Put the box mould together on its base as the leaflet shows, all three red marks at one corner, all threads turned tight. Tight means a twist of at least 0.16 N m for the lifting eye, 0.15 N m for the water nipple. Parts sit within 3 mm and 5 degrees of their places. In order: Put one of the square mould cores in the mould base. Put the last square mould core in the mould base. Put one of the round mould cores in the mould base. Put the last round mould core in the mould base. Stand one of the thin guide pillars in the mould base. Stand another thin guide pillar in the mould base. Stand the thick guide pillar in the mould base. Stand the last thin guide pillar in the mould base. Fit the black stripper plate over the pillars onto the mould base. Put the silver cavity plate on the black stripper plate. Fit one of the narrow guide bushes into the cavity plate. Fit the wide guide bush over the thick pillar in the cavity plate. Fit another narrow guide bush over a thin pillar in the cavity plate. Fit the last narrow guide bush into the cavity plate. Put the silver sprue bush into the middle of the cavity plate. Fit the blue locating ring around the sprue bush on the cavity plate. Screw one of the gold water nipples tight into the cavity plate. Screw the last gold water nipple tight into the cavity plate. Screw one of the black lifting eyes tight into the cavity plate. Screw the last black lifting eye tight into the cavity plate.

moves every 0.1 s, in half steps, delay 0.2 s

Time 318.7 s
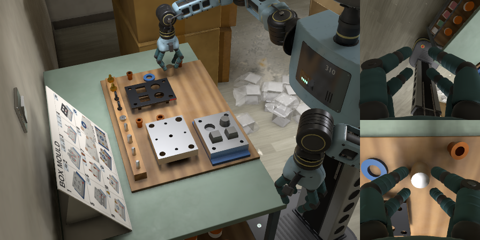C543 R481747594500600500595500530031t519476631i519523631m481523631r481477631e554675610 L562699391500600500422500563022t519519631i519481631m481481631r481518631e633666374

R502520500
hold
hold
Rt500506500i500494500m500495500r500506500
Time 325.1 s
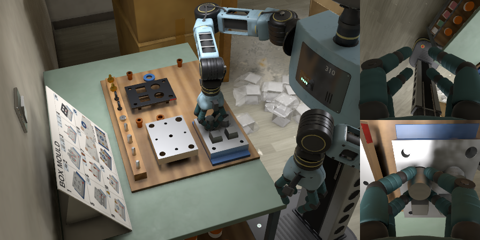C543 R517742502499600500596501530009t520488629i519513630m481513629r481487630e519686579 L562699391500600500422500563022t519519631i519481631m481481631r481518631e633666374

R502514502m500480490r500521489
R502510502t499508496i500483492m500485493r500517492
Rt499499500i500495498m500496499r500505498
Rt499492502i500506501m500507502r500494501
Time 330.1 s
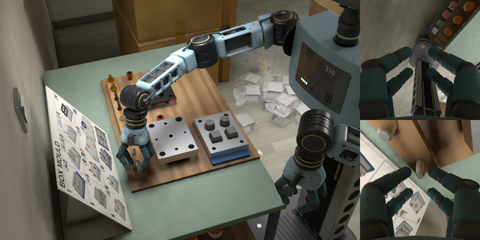C543 R457743457493594467598500479023t519480631i519519631m481519631r481481631e513689532 L562699391500600500422500563022t519519631i519481631m481481631r481518631e633666374

hold
Rt500505500i500495500m500496500r500505500
Rt500505500i500495500m500496500r500505500
Rt500505500i500495500m500496500r500505500
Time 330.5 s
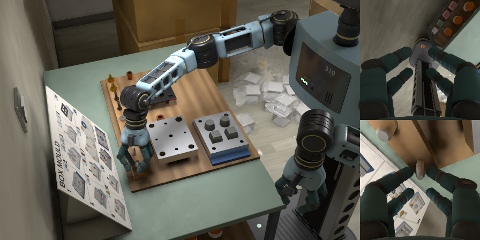C543 R457743457493594467598500479014t519485631i519515631m481516631r481484631e513689532 L562699391500600500422500563022t519519631i519481631m481481631r481518631e633666374

Rm500496500r500505500
Rt499500500i500500499m500496500
Rt500503499i500495498m500497499r500503499
Rt500506497i500490496m500494497r500506497
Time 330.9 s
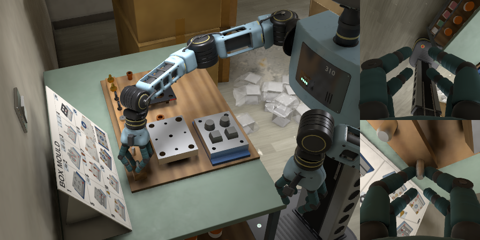C543 R457743457493594467598500479009t519488631i519513632m481512631r481489631e513689532 L562699391500600500422500563022t519519631i519481631m481481631r481518631e633666374

Rt500509496i500486494m500490495r500510495
hold
Rt500508497i500486494r500507497
hold
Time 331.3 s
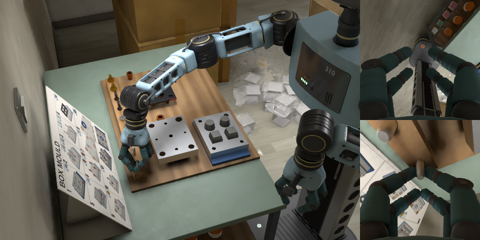C543 R457743457493594467598500479007t518489631i519512631m481507628r481494628e513689532 L562699391500600500422500563022t519519631i519481631m481481631r481518631e633666374

hold
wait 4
R504498504
hold
hold
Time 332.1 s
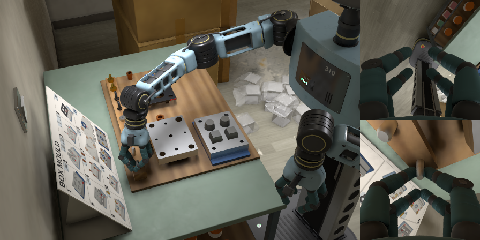C543 R457743457493594467598500479007t519489631i519512631m481507628r481495628e513689532 L562699391500600500422500563022t519519631i519481631m481481631r481518631e633666374

hold
R502482504
R502466504
R502444502
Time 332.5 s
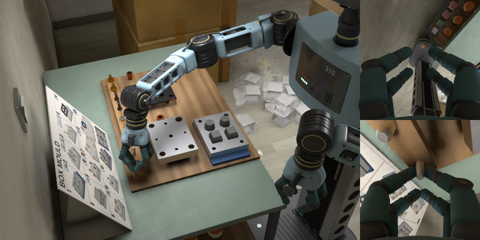C543 R458742457493594467598500479007t519489631i519512631m481507628r481495628e513689533 L562699391500600500422500563022t519519631i519481631m481481631r481518631e633666374

R506432504500498500500
R519428507500494500500
R535434511500488500500
R562448519500480500500
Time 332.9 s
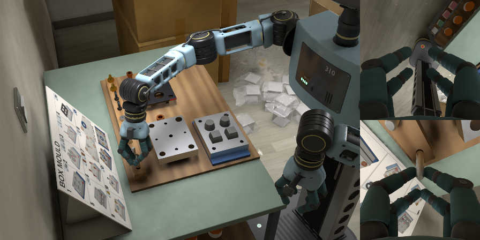C543 R458733457493594467598500480006t519489631i519512631m481507628r481495628e512685534 L562699391500600500422500563022t519519631i519481631m481481631r481518631e633666374

R588464527500470498500
R617482535500462498500
R637496539500454498500
R650502543500450498500
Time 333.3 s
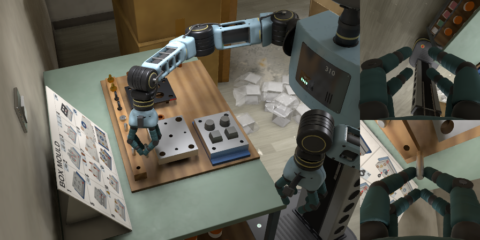C543 R470726460497594466600501493006t519489631i519512631m481507628r481495628e511684544 L562699391500600500422500563022t519519631i519481631m481481631r481518631e633666374

R654504544502448498500
R656504546502446498500
R656506546502446498500
R656506546502446496500e512504551
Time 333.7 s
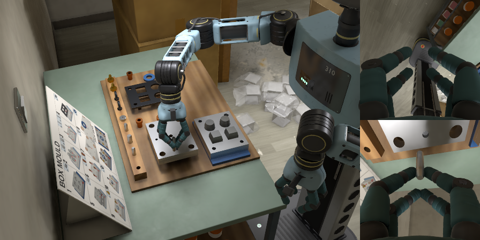C543 R494726467506594466598502520006t519489631i519512631m481507628r481495628e512687558 L562699391500600500422500563022t519519631i519481631m481481631r481518631e633666374

R656506546502446496500
R656506546502446496500
R654506546502448496500
R644512545500450498500
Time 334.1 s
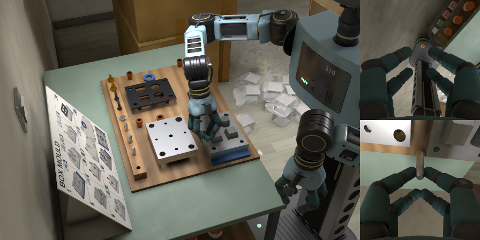C543 R519727474515594470588501548006t519489631i519512631m481507628r481495628e514687566 L562699391500600500422500563022t519519631i519481631m481481631r481518631e633666374

R631518540500456498500
R605520532500464498500
R576518524502472498500
R545512515
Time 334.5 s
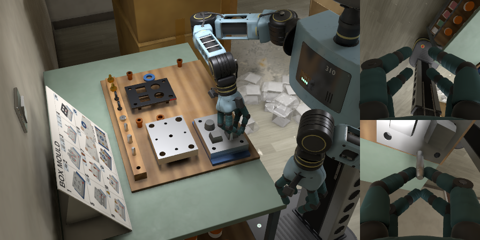C543 R540730480522594474574501568006t519489631i519512631m481507628r481495628e515689569 L562699391500600500422500563022t519519631i519481631m481481631r481518631e633666374

R523506508
R510502503
R504500502500498498500
hold
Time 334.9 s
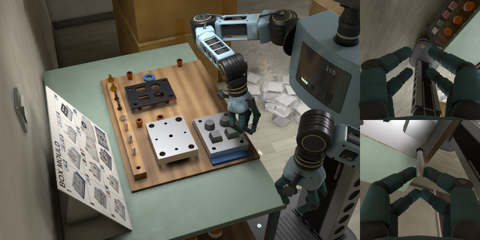C543 R546731482524594477568500573006t519489631i519512631m481507628r481495628e515690568 L562699391500600500422500563022t519519631i519481631m481481631r481518631e633666374

hold
hold
R502504500i499487495
R502508500
R502512500
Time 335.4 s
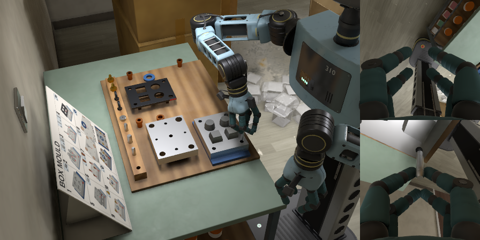C543 R546731482525594477568500573006t519489631i519512631m481507628r481495628e515690568 L562699391500600500422500563022t519519631i519481631m481481631r481518631e633666374

R502512500
R502510502
R500508502
hold
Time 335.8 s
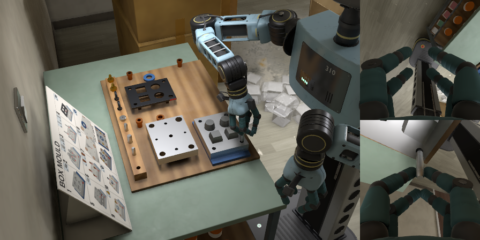C543 R546733481525594477568500573006t519489631i519512631m481507628r481495628e516691568 L562699391500600500422500563022t519519631i519481631m481481631r481518631e633666374

hold
R502500502i499487495
Ri499487495
Ri499487494
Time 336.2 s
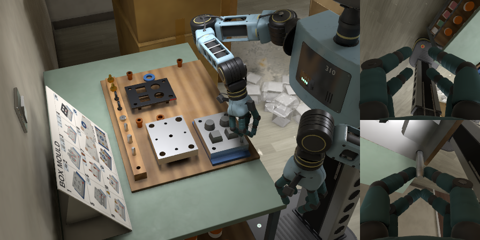C543 R546734482525594477568500573006t519489631i519512631m481507628r481495628e516691568 L562699391500600500422500563022t519519631i519481631m481481631r481518631e633666374

Ri499487494
R502502502i499487494
R500506502i499487494
R500510502i499487495
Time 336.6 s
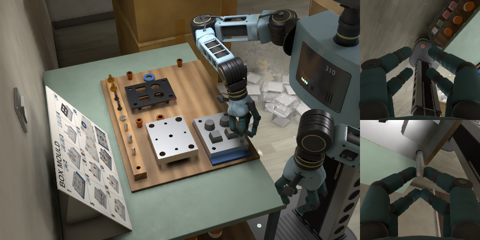C543 R546734482525594477568500573006t519489631i519511631m481507628r481495628e516691568 L562699391500600500422500563022t519519631i519481631m481481631r481518631e633666374

R500512502i499487495
R502514502t500506498i499491496m500498499r500502499
R502514502t500505499i498493497m500499500r500501500
R502512502t500502499i499496499m500499500r500501500
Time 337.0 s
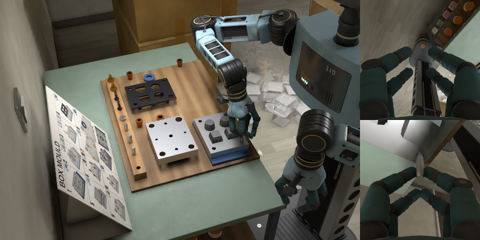C543 R546736482525594477568500573007t519489631i519512631m481507628r481494629e516692568 L562699391500600500422500563022t519519631i519481631m481481631r481518631e633666374

R502508502t500500499i500499500m500499500r500501500
Rt500498500i500502500m500501500r500498500
Rt500496500i500504500m500504500r500496500
Rt500495500i500506499m500506500r500493500
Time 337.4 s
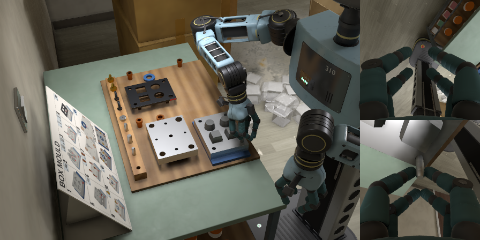C543 R546738482525594477568500573009t519487631i519513632m481508629r481493629e516693569 L562699391500600500422500563022t519519631i519481631m481481631r481518631e633666374

Rt500495500m500507501r500492501
Rt500497500i500503500m500506502r500493502
Ri500501500m500505501r500494501
Rm500503501r500496501
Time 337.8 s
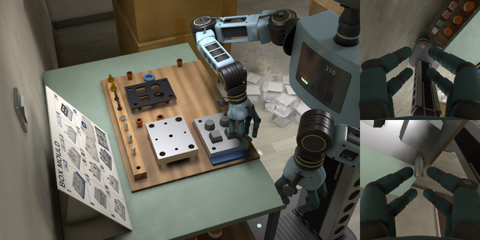C543 R546738482525594477568500573020t519482631i519518631m481514630r481486630e516693569 L562699391500600500422500563022t519519631i519481631m481481631r481518631e633666374

Rm500502501
hold
hold
Rm500501500
hold
R500500500
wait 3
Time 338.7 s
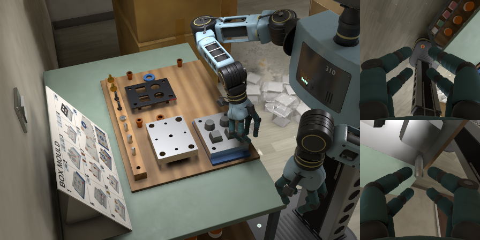C543 R546738481525594477568500573020t519482631i519518631m481518631r481482631e516693568 L562699391500600500422500563022t519519631i519481631m481481631r481518631e633666374

R500486502
R500472502
R494450500500504500500
R484436499502508500500t500499500i500501500m500501500r500498500
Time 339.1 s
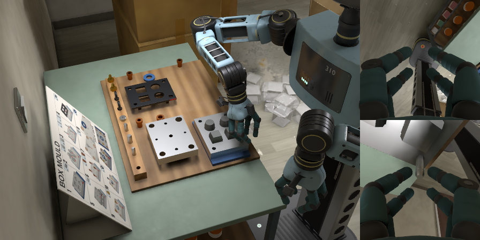C543 R546736481525594477568500573020t519482631i519518631m481518631r481482631e516692568 L562699391500600500422500563022t519519631i519481631m481481631r481518631e633666374

R458438495502514502500e492466501
R429450491502522502500
R393470488502534504500t500499500
R366488484504544504500
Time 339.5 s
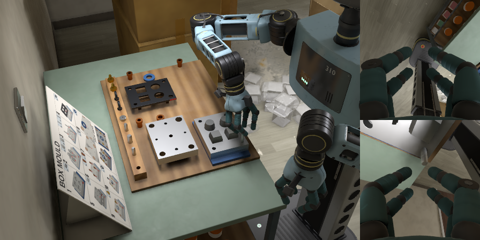C543 R540727480523594476573500569022t519481631i519519631m481519631r481481631e515688568 L562699391500600500422500563022t519519631i519481631m481481631r481518631e633666374

R348500482504550504500
R340508482506552504500
R334510483506554506500
R332512483506556506500
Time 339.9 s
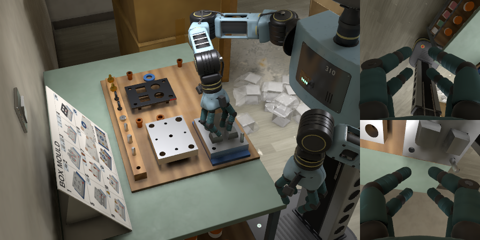C543 R517726477516595474588499548023t519480631i519519631m481519631r481480631e514686567 L562699391500600500422500563022t519519631i519481631m481481631r481518631e633666374

R332512481506556506500
R332512483506556506500
R332512483506556506500
R334512485508554505500
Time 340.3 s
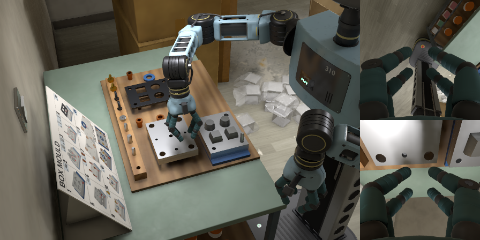C543 R490728474507596474598498520023t519480631i519519631m481519631r481480631e512686559 L562699391500600500422500563022t519519631i519481631m481481631r481518631e633666374

R344518486508552505500
R361522487506546504500
R389524491504538504500
R419522494504528504500
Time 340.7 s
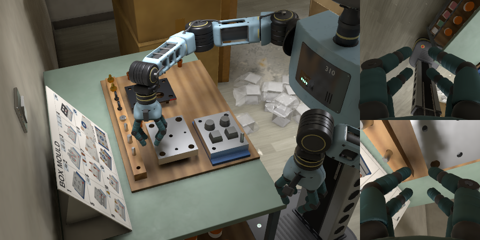C543 R464730471500597478600498491023t519480631i519519631m481519631r481480631e511684544 L562699391500600500422500563022t519519631i519481631m481481631r481518631e633666374

R454514500
R478508502
hold
R500502502500502504500
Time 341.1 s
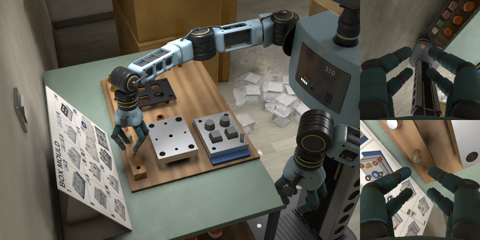C543 R453733470497598480598499480023t519480631i519519631m481519631r481480631e512683533 L562699391500600500422500563022t519519631i519481631m481481631r481518631e633666374

hold
hold
hold
R502512504
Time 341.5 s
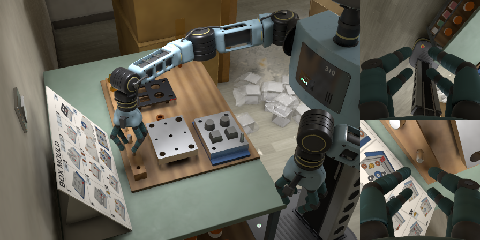C543 R453733470496598480598500479023t519480631i519519631m481519631r481480631e512683533 L562699391500600500422500563022t519519631i519481631m481481631r481518631e633666374

R502526506
R502540506
R502546504
R502542504
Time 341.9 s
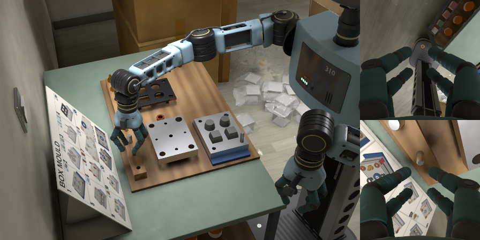C543 R453737471495598480598500479023t519480631i519519631m481519631r481480631e512685534 L562699391500600500422500563022t519519631i519481631m481481631r481518631e633666374

R504532502
R504520502
hold
hold
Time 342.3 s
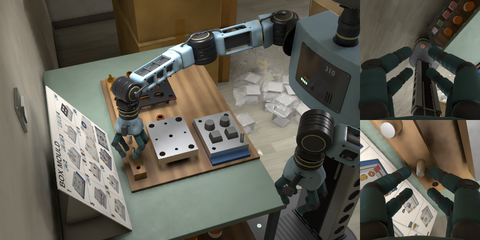C543 R453743471496598480598500479023t519480631i519519631m481519631r481480631e512687533 L562699391500600500422500563022t519519631i519481631m481481631r481518631e633666374

Rt500505500i500495500m500495500r500504500
hold
Rt500505500i500495500m500495500r500504500
Rt500505500i500495500m500495500r500504500
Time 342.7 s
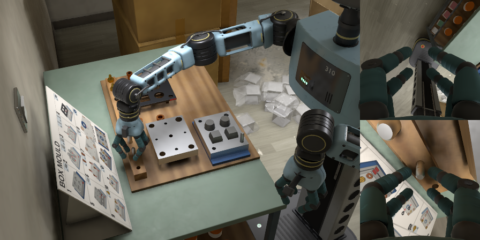C543 R453743471495598480598500479017t519483631i519517631m481517631r481483631e512687533 L562699391500600500422500563022t519519631i519481631m481481631r481518631e633666374

Rt500505500i500495500m500495500r500504500
Rt500505500i500495500r500504500
Rt500500499i500500499m500497500r500504500
Rt500502499i500496498m500497499r500502499
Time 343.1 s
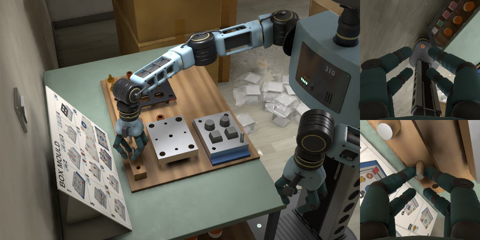C543 R453743471495598480598500479009t519488631i519513632m481511631r481487631e512687533 L562699391500600500422500563022t519519631i519481631m481481631r481518631e633666374

Rt500506497i500491496m500493497r500506497
Rt500509496i500486494m500489494r500510495
Rm500490495
Rt500508497
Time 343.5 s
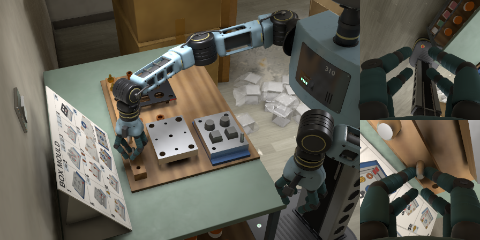C543 R453743471495598480598500479007t519489630i519512631m481506629r481492629e512687533 L562699391500600500422500563022t519519631i519481631m481481631r481518631e633666374

Ri500487495
hold
hold
Rt500506498i500489496m500496499r500504499
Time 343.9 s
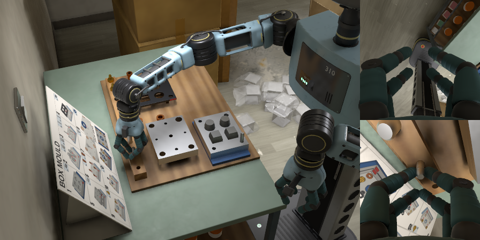C543 R453743471495598480598500479007t519489630i519512631m481505628r481493628e512687533 L562699391500600500422500563022t519519631i519481631m481481631r481518631e633666374

Rt500504499i500493497m500499500r500501500
Rt500503500i500494498m500501501r500499501
Rt500503499
hold
hold
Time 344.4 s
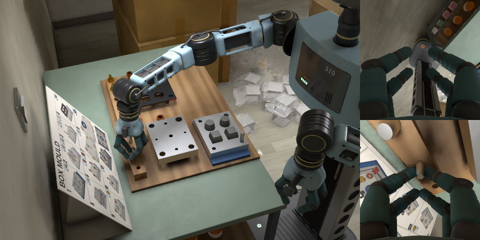C543 R453743471495598480598500479008t519488631i519512631m481506629r481491629e512687533 L562699391500600500422500563022t519519631i519481631m481481631r481518631e633666374

hold
hold
R504498504
hold
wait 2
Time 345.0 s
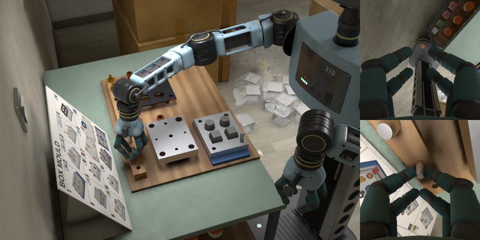C543 R453743471495598480598500479008t519488631i519512631m481506629r481491630e512687534 L562699391500600500422500563022t519519631i519481631m481481631r481518631e633666374

R502484502
R502468502
R502448502
R506434504
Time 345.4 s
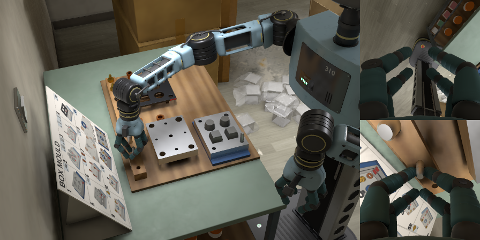C543 R453741471495598480598500479008t519488631i519512631m481506629r481491630e512687534 L562699391500600500422500563022t519519631i519481631m481481631r481518631e633666374

R516430505500496500500
R530434504500490500500
R554446504500482500500t500504498m500499499r500501499
R581460504500474498500t500505498i500492497m500498499r500503499
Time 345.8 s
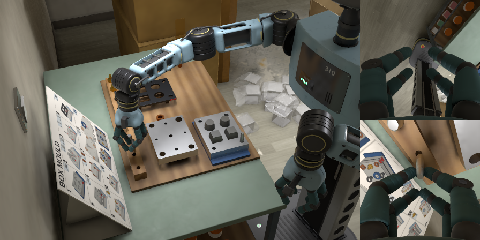C543 R455731471495598480598501480008t519488631i519512631m481506629r481491630e511683536 L562699391500600500422500563022t519519631i519481631m481481631r481518631e633666374

R609476506500466498500t500506498i500490496m500496498r500504498
R631490508500458498500i500489496m500495498r500505498
R645498509500454498500t500507497i500488495m500494497r500506497
R653500508500450498500t500508497i500487494m500493497r500507497e504508558
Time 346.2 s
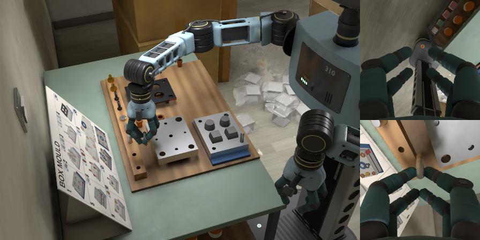C543 R469726471498598479600501497007t519489631i519512631m481506629r481492629e511683547 L562699391500600500422500563022t519519631i519481631m481481631r481518631e633666374

R655502508502450496500e506504548
R655502508502450496500r500506497
R653504510502450496500
R647506511502452498500
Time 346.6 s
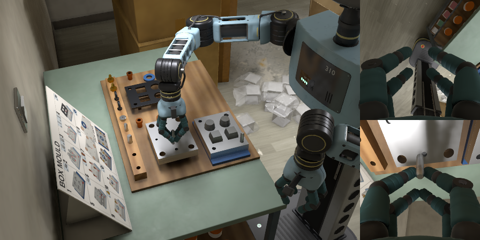C543 R494726472503598480597501523006t519489631i519511631m481505629r481493629e512684556 L562699391500600500422500563022t519519631i519481631m481481631r481518631e633666374

R631514510500456498500
R611524507500464498500
R583530506500474496500
R556528504502482496500
